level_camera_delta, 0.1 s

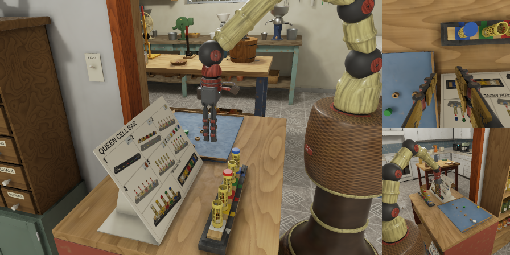R 56 450 932, 0 100 -1, -30 -1 -95, 40. Base. Camera 595, -2 42 91, 100 4 0

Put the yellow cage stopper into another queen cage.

R483505556501500500500 B500500500
